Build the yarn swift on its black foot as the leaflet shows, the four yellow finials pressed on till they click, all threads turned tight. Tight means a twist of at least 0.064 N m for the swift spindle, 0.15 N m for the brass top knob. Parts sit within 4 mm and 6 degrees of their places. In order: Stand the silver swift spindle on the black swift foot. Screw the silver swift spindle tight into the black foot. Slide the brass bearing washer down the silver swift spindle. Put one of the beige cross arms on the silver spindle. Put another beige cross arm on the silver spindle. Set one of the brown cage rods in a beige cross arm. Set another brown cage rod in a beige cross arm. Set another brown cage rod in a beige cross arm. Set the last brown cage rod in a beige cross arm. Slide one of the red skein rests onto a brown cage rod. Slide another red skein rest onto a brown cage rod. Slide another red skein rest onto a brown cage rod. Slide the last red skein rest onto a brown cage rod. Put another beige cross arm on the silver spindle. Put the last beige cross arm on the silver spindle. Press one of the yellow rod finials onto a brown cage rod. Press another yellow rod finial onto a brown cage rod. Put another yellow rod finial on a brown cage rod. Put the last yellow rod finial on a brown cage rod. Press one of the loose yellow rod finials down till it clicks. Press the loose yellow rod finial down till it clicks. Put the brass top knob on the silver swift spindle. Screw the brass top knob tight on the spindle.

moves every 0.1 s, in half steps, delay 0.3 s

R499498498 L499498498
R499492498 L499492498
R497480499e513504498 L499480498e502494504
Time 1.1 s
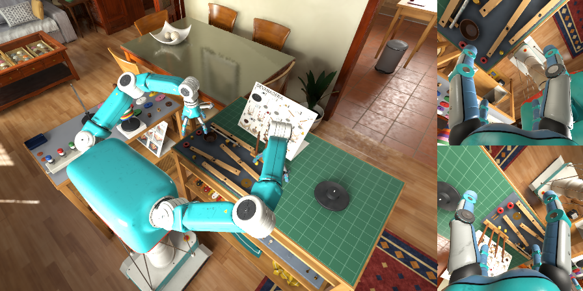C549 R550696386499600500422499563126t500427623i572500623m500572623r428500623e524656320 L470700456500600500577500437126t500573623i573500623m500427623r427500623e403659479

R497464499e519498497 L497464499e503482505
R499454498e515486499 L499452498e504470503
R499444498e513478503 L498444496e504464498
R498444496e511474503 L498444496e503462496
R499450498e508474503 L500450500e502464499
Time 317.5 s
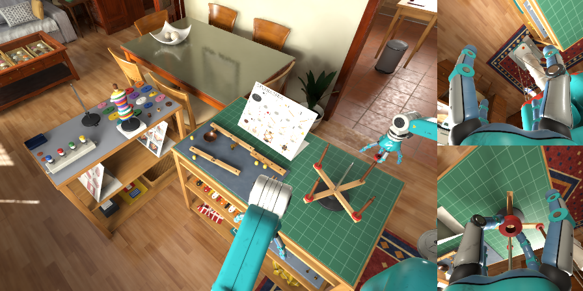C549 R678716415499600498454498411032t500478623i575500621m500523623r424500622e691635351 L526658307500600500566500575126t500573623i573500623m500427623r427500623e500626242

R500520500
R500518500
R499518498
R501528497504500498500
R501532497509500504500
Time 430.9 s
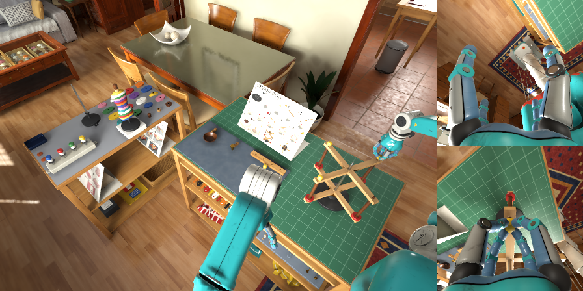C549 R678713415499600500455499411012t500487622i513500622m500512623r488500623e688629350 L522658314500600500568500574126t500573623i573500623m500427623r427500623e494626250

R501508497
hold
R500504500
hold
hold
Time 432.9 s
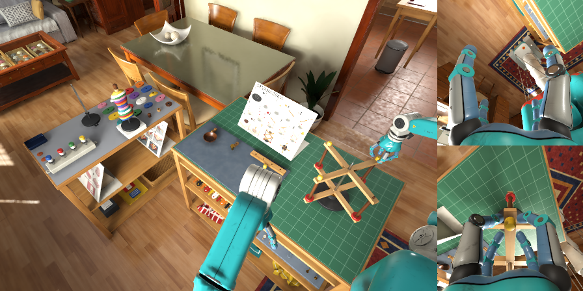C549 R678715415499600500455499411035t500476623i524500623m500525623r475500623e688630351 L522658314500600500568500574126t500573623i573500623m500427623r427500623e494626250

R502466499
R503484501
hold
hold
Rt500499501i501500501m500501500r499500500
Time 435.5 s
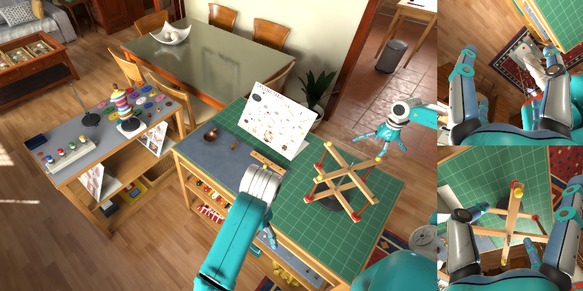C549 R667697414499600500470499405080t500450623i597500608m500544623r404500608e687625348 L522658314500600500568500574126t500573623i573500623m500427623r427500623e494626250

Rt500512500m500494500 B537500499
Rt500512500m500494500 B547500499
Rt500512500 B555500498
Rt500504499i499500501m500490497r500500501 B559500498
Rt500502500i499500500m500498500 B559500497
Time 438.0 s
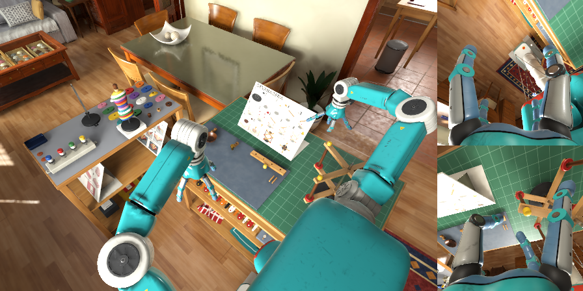C549 R626701449499600499475499403034t500476623i590500614m500524623r404500608e649627384 L484658349500600501568500573126t500573623i573500623m500427623r427500623e456626285

R419580499500460500500
R418580497500460500500
R414580499501458502500
R417578500503458501500
R419578499502460499500
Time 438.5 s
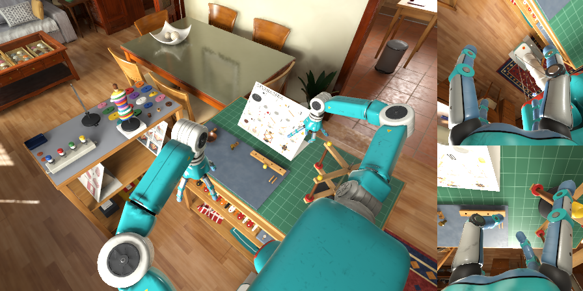C549 R606720449500600499509499400034t500476623i590500614m500524623r404500608e646643394 L484658349500600501568500573126t500573623i573500623m500427623r427500623e456626285

R418580497500460500500
R416582498500460500500
R419580499503460501500
R425574498503462501500
R434572498502466499500
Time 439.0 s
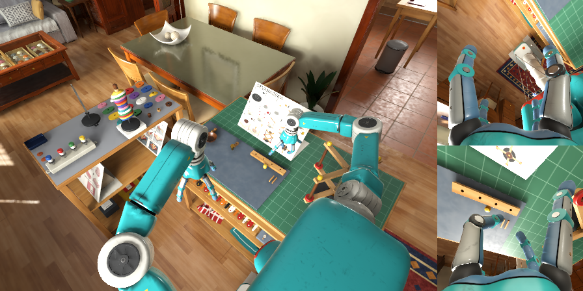C549 R582742448500600499547499412034t500476623i590500614m500524623r404500608e634666404 L484658349500600501568500573126t500573623i573500623m500427623r427500623e456626285

R457562500500478500500
R479550499501490502500
R495530498
hold
hold
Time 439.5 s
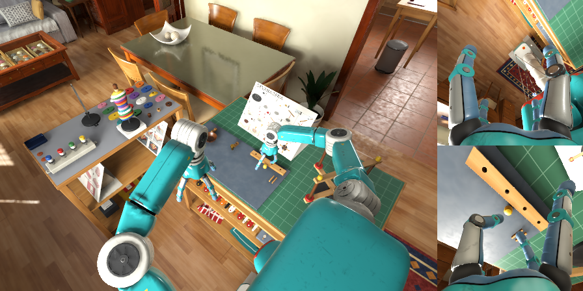C549 R564761448500600499572499431034t500476623i590500614m500524623r404500608e617683407 L484658349500600501568500573126t500573623i573500623m500427623r427500623e456626285

hold
hold
R503514501
R505528502
R505532502
R504530503
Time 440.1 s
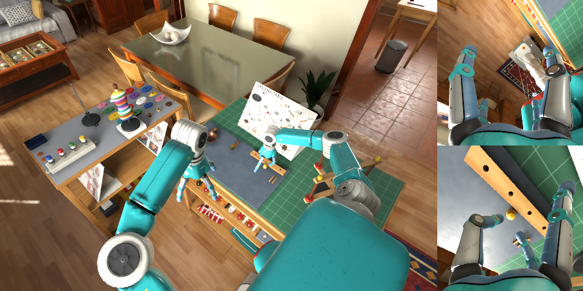C549 R563765448500600500573500432034t500476623i590500614m500524623r404500608e615685407 L484658349500600500568500573126t500573623i573500623m500427623r427500623e456626285

R503526501
R502522499
R499518498
R499514498
R502510499
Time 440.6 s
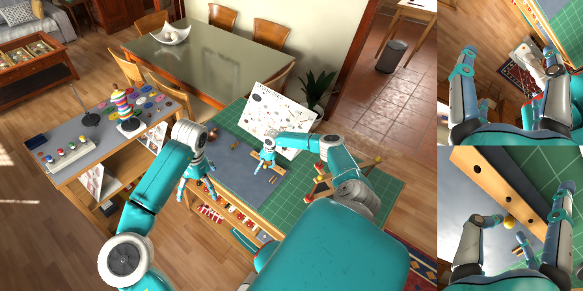C549 R564772449500600500573500432034t500476623i590500614m500524623r404500608e613689406 L484658349500600500568500573126t500573623i573500623m500427623r427500623e456626285

R502508499
hold
hold
hold
Rt500504501i506500495m500494500
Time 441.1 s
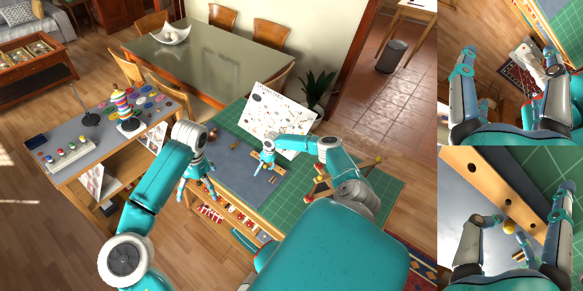C549 R564776449500600500573500431034t500476623i590500614m500524623r404500608e612691405 L484658349500600500568500573126t500573623i573500623m500427623r427500623e456626285

hold
Rt500505500m500494500
Rt500506500i503500497m500494500
Rt500506500m500494500
Rt500506500m500494500
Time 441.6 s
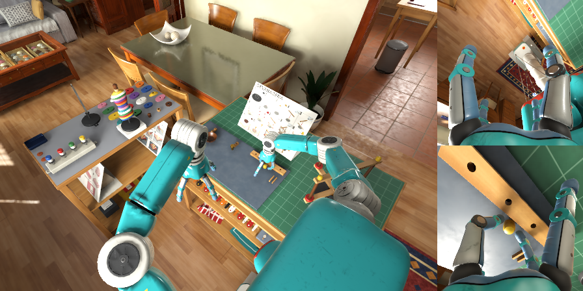C549 R563776449500600500573500431028t500479624i593500611m500520624r404500608e612691405 L484658349500600500568500573126t500573623i573500623m500427623r427500623e456626285

Rt500502499m500497499
Rt500505497i502500498m500492496r502500501
R502502499499500498500t500508495i499500500m500487492r505500504
Rt500510495i496500503m500485492r505500504
R500488500i495500504m500487493r505500504
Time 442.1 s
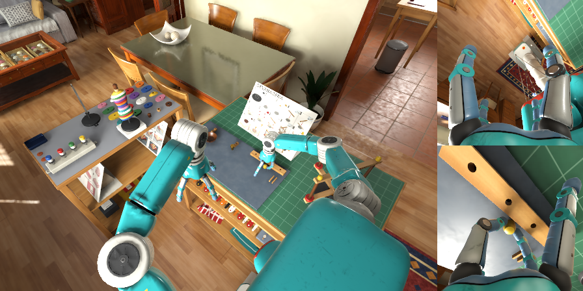C549 R563775449500600500573500431018t500485624i593500611m500516625r404500608e612691405 L484658349500600500568500573126t500573623i573500623m500427623r427500623e456626285

R502464499t500510495i497500502r505500504
R504444495501496502500i498500501r505500504
R512436489500488500500r506500504
R524428481500476500500i496500502r506500504
R535414471500462500500i495500503r506500503
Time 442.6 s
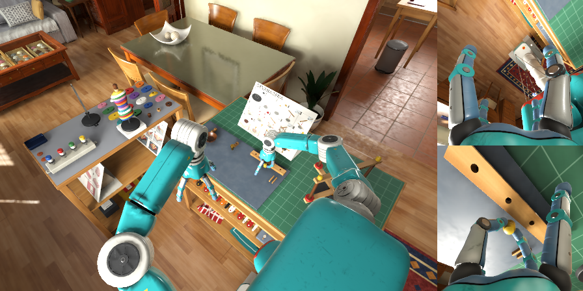C549 R563772449501600500573499432016t500485623i587500616m500514623r410500614e613689406 L484658349500600500568500573126t500573623i573500623m500427623r427500623e456626285

R543406465500454500500i494500503r506500503
R547402460500450500500i495500503r506500503
R549402459499448498500i496500502r505500503
R549400459497448499500
R547400460497448499500
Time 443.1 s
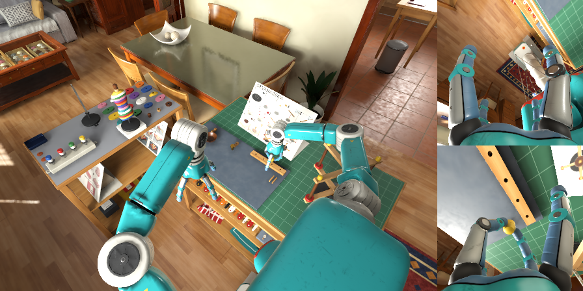C549 R571750443500600501589500454015t500485623i581500619m500514623r419500619e628673406 L484658349500600500568500573126t500573623i573500623m500427623r427500623e456626285

R547400460500448500500t500510495i498500501r502500501
R545406461500450500500
R541416466497456499500
R531434473497466499500
R522454482498476501500
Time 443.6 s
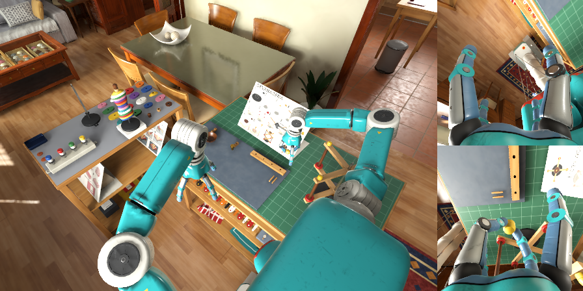C549 R583722433500600501600500501015t500485623i577500621m500514623r424500622e643647397 L484658349500600500568500573126t500573623i573500623m500427623r427500623e456626285

R512474489500484500500
R506490495
hold
hold
hold
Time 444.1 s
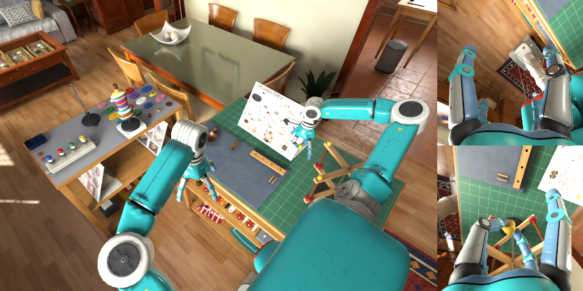C549 R591706426500600500595500530015t500485623i576500622m500514623r425500622e648631387 L484658349500600500568500573126t500573623i573500623m500427623r427500623e456626285

hold
B498500500
B491500500
B480500500
B470500498
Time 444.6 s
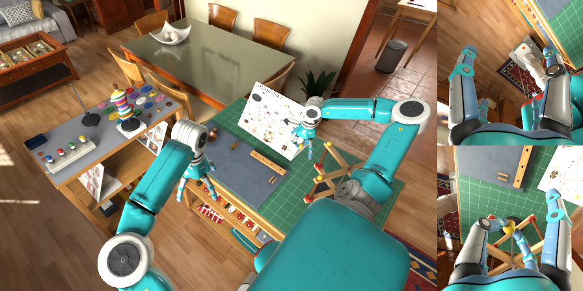C549 R591706426501600500595499531015t500485623i576500622m500514623r425500622e648631387 L484658349500600500568500573126t500573623i573500623m500427623r427500623e456626285

B461501494
B453501494
B446502494
B440502495
B436502496
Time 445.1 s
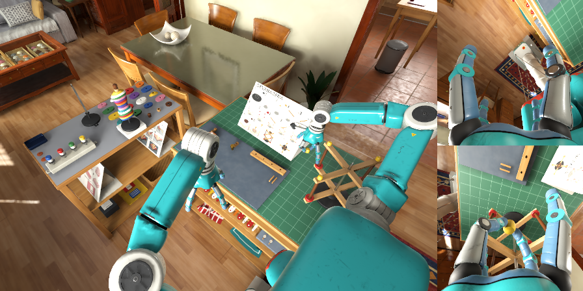C549 R599706418501600500595499532015t500485623i576500622m500514623r425500622e657630380 L493658340500600500567500574126t500573623i573500623m500427623r427500623e465626276

B434502497
B433502498
B434502499
B437502500
B442501501
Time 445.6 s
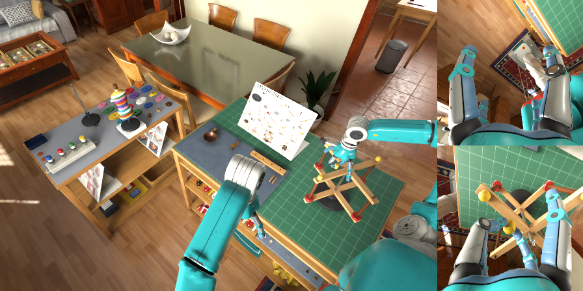C549 R627706393500600500595499531015t500485623i576500622m500514623r425500622e687630352 L520658316500600500568500574126t500573623i573500623m500427623r427500623e495626249

B448501502
B456501502
B465501502
B475501502
B486501502
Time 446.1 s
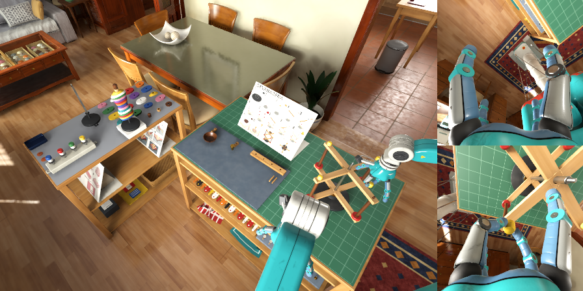C549 R650705373500600500595500531015t500485623i576500622m500514623r425500622e706631335 L542658296499600501568500573126t500573623i573500623m500427623r427500623e514626232

hold
hold
hold
hold
hold
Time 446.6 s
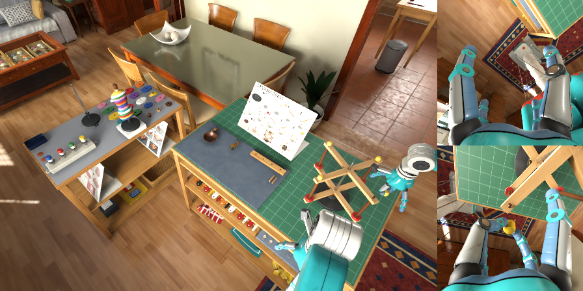C549 R658705365500600500595500531015t500485623i576500622m500514623r425500622e715631327 L551658288499600501568500573126t500573623i573500623m500427623r427500623e522626225

hold
hold
R497522499 B500500500
R496538497
R498530496
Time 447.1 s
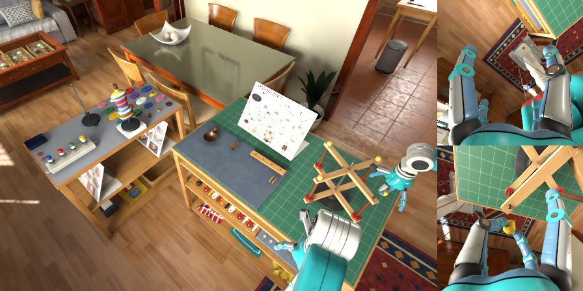C549 R658706366500600500595499531015t500485623i576500622m500514623r425500622e715631327 L550658288500600501568500573126t500573623i573500623m500427623r427500623e522626224

hold
hold
hold
hold
R497506504499500503500
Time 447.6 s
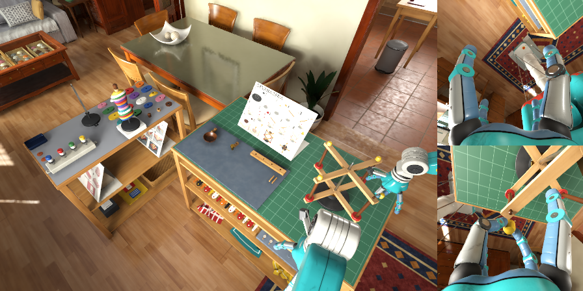C549 R657711366500600500595499531015t500485623i576500622m500514623r425500622e714633329 L550658288500600500568500573126t500573623i573500623m500427623r427500623e522626224

R492512506
R488514508501500502500
R488512508502500504500
R493510504
R500510500
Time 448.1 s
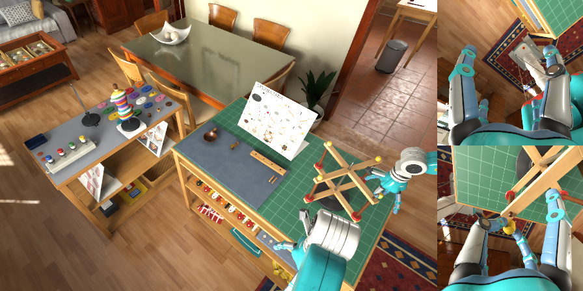C549 R655712366499600500595501531015t500485623i576500622m500514623r425500622e713636331 L550658288500600501568500573126t500573623i573500623m500427623r427500623e522626224

R502508499
R502508499
R502508499
R500508500t500511494m500488494
R499508498
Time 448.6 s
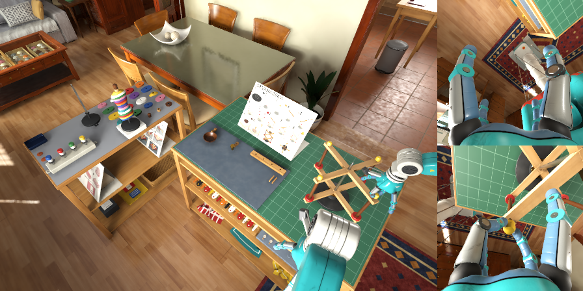C549 R654714367498600500595502531015t500485623i576500622m500514623r425500622e713637331 L550658288500600500568500574126t500573623i573500623m500427623r427500623e522626224

R501508497
R502506499
R502504499
hold
hold
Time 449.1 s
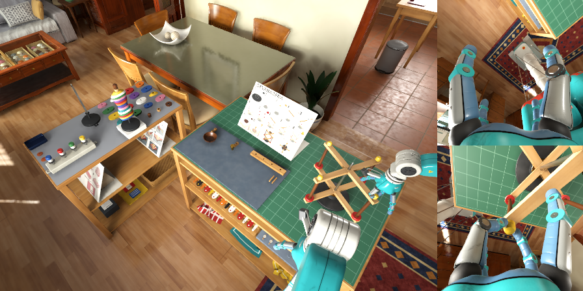C549 R654716367498600500595502531015t500486623i576500622m500515623r425500622e713638332 L550658288500600500568500574126t500573623i573500623m500427623r427500623e522626224

hold
Rt500505498m500493497
Rt500499500m500499500
Rt500498500m500501500
Rt500498500m500502500
Rt500497499m500504499
Rt500493500i506500497m500508500r494500497
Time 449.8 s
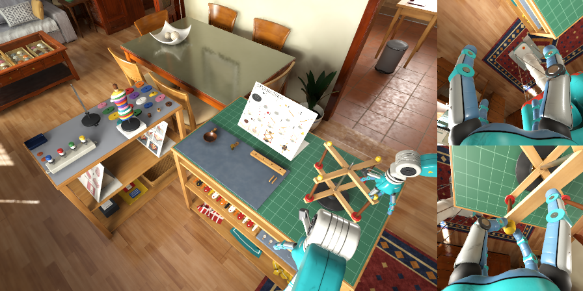C549 R654716368498600500595502531018t500484623i576500622m500516624r425500622e713638332 L550658288500600500568500574126t500573623i573500623m500427623r427500623e522626224

Rt500493500i512500493m500508500r488500493
Ri514500491r485500491
Ri513500491r487500491
Ri510500493m500501500r490500493
R499488498i506500495r494500495
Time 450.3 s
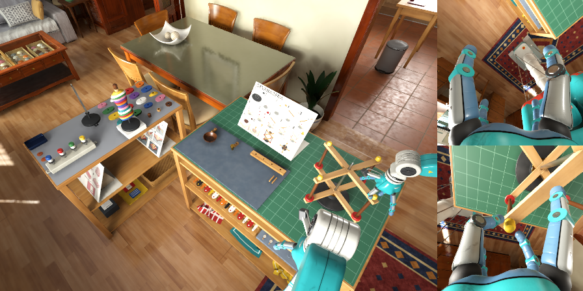C549 R654716368498600500595502531034t500476623i586500617m500524623r415500617e713638332 L550658288500600500568500573126t500573623i573500623m500427623r427500623e522626224

R502466499r496500497
R502452499i502500498
R502452499r499500499
R502466499
R502484499
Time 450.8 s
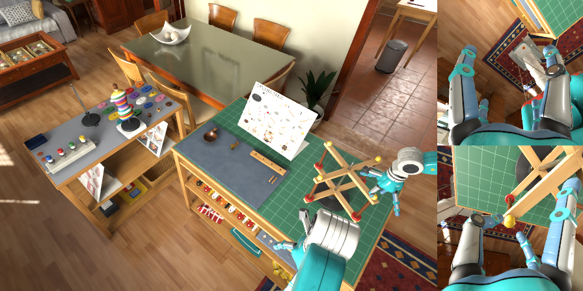C549 R654710368498600500595502531035t500476623i593500611m500525623r404500609e713635330 L550658288500600500568500574126t500573623i573500623m500427623r427500623e522626224

hold
hold
hold
Rt500495502i503500497m500504501r499500499
Rt500474504i505500495m500525504r497500497
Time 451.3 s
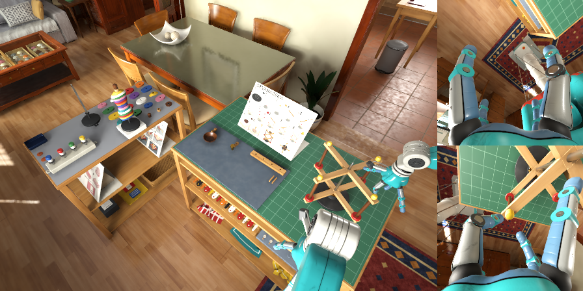C549 R654705368498600500595502531035t500476623i595500610m500525623r404500609e714633329 L550658288500600500568500573126t500573623i573500623m500427623r427500623e522626224

Rt500444496i508500492m500556496r494500494
Rt500434481i510500490m500566482r492500492
Rt500448473i508500491m500554473r493500493
Rt500472477m500531475
Rt500489488
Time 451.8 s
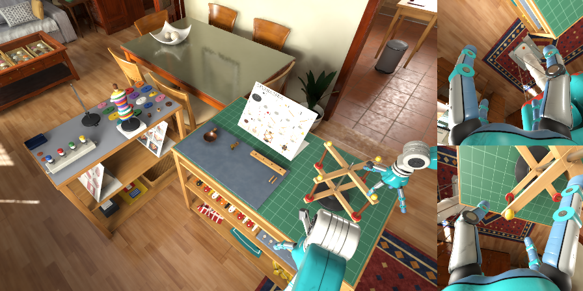C549 R654705368498600500595502531114t500435625i599500606m500562627r400500605e714633329 L550658288500600500568500573126t500573623i573500623m500427623r427500623e522626224

hold
hold
R493502522497500499500
R486504548494500496500
R481512568491500496500
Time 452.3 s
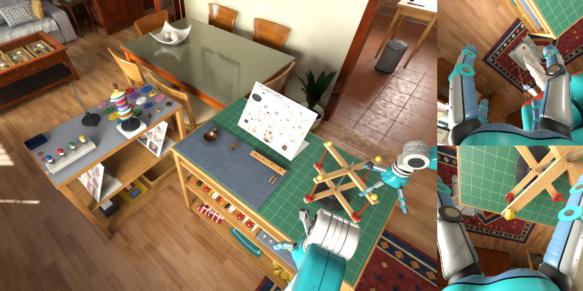C549 R654705368498600500595502531126t500396601i603500601m500602603r397500601e714633329 L550658288500600500568500573126t500573623i573500623m500427623r427500623e522626224

R478520579491500496500
R476530575491500496500
R479538565493500495500
R487542545496500497500
R496538522499500498500
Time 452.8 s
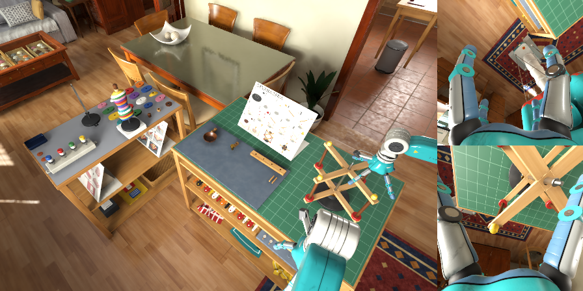C549 R649708383501600493595501531126t500396601i603500601m500602603r397500601e707649339 L550658288500600501568500573126t500573623i573500623m500427623r427500623e522626224

R499524507
hold
hold
hold
hold
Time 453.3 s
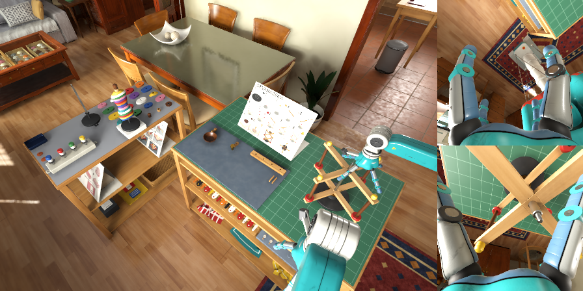C549 R646716392503599490595500531126t500396601i603500601m500602603r397500601e696660346 L550658288500600501568500573126t500573623i573500623m500427623r427500623e522626224

R502506499
R502510499
R502512499
R500512500
R500512500500502500500
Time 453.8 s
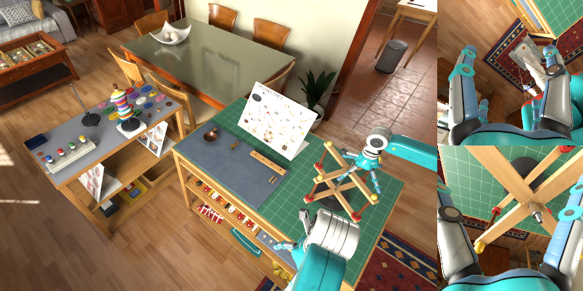C549 R646717392503599490595500531126t500396601i603500601m500602603r397500601e696660346 L550658288500600500568500573126t500573623i573500623m500427623r427500623e522626224

R502512499
R502514499
R501514497
R501514497
R500516500
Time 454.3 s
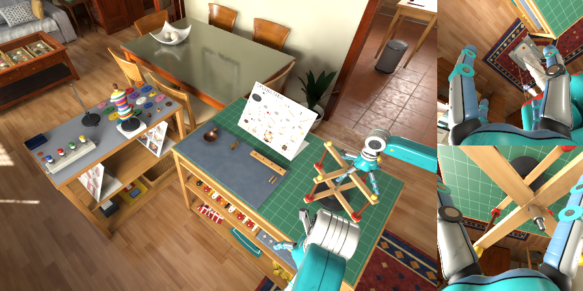C549 R646720392503599490595500530126t500396601i603500601m500602603r396500601e696662346 L550658288500600500568500573126t500573623i573500623m500427623r427500623e522626224

R500516500
R501516497
R502520499i501500498r499500498
R503524501
R502526499
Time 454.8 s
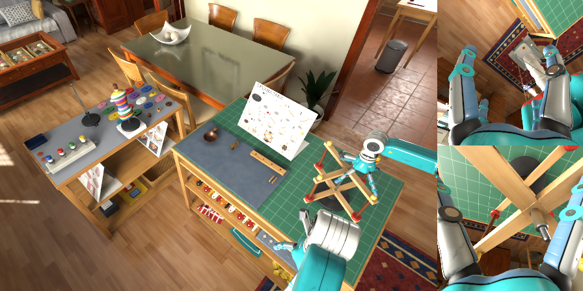C549 R646723392503599490595500530126t500396601i604500600m500602603r395500599e696663346 L550658288500600501568500573126t500573623i573500623m500427623r427500623e522626224

R502528499i501500499
R502530499
R504532500
Ri501500499
hold
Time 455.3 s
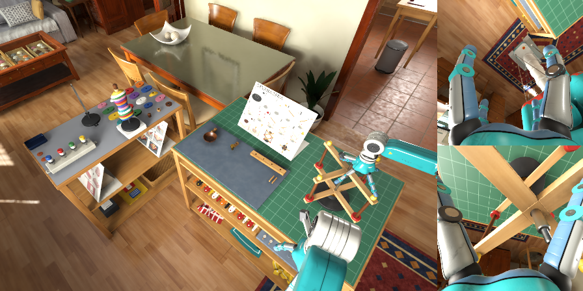C549 R646723392502600491595500530126t500396601i605500599m500602603r395500598e696663346 L550658288500600501568500573126t500573623i573500623m500427623r427500623e522626224

hold
R504536498r500500501
R504538498
hold
hold
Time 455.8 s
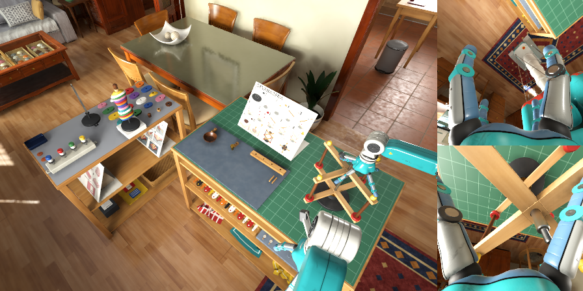C549 R646723392502600491595501530126t500396601i605500599m500602602r395500598e696663346 L550658287500600501568500573126t500573623i573500623m500427623r427500623e522626224

hold
R504532500
R504524500
R504512500
R502500499r501500501
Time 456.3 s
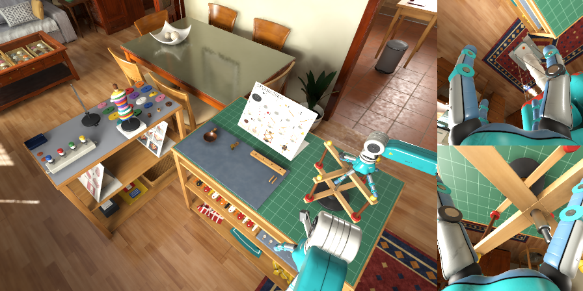C549 R646723392502600492595501530126t500396601i605500599m500602602r395500598e696663346 L550658287500600501568500573126t500573623i573500623m500427623r427500623e522626224

R502490499
R502478499
R502464499
R504458503i501500498r497500496
R514468522505500497500
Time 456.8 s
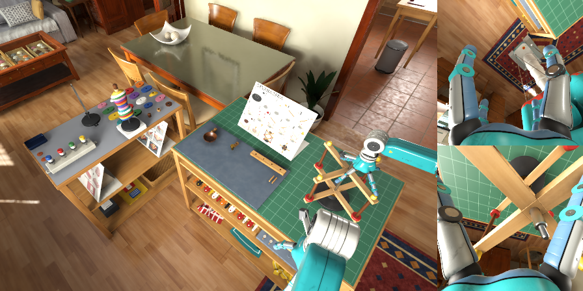C549 R646720392503599490595500530126t500396601i604500600m500602602r398500602e696662346 L550658288500600500568500573126t500573623i573500623m500427623r427500623e522626224

R525480544512500494500
R532492553514498493500
R533500555514498493500
R524514542512500494500
R512524523
